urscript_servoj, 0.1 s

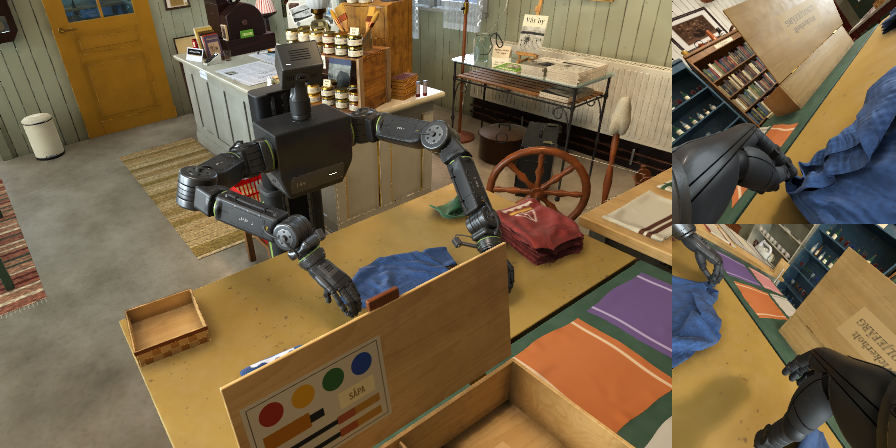R joints 110 48 -118 84 94 -37 15, 650 -239 132, 9 4 -100, 92 38 10, 71, tips 13 -2 104, 17 81 105, 3 81 105, -11 81 102, -23 80 90. L joints 99 19 -144 55 70 7 58, 751 150 34, 35 -17 -92, -83 41 -39, 0, tips 10 -41 103, 18 -38 104, 3 -44 106, -11 -39 102, -23 -40 92. Torso joints 625. Base. Camera 1439 -671 888, -75 41 -52, 52 85 -8
servoj([1.9146, 0.8364, -2.0528, 1.4675, 1.6468, -0.6457, 0.2591]) # right
rq_move(32) # right
set_thumb([0.013, -0.002, 0.104]) # right
set_index([0.017, 0.081, 0.105]) # right
set_middle([0.003, 0.081, 0.105]) # right
set_ring([-0.011, 0.081, 0.102]) # right
set_little([-0.023, 0.080, 0.090]) # right
servoj([1.7208, 0.3303, -2.5129, 0.9646, 1.2139, 0.1228, 1.0199]) # left
rq_move(255) # left
set_thumb([0.010, -0.041, 0.103]) # left
set_index([0.018, -0.038, 0.104]) # left
set_middle([0.003, -0.044, 0.106]) # left
set_ring([-0.011, -0.039, 0.102]) # left
set_little([-0.023, -0.040, 0.092]) # left
set_torso([0.625])
set_base([0.000, 0.000, 0.0000])

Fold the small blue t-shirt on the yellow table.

rq_move(30) # right
set_thumb([0.012, -0.003, 0.104]) # right
set_middle([0.003, 0.082, 0.105]) # right
set_ring([-0.010, 0.081, 0.102]) # right
set_little([-0.023, 0.081, 0.090]) # right
rq_move(209) # left
set_thumb([0.013, -0.021, 0.104]) # left
set_index([0.019, -0.060, 0.106]) # left
set_middle([0.003, -0.063, 0.106]) # left
set_ring([-0.013, -0.066, 0.104]) # left
set_little([-0.026, -0.065, 0.093]) # left
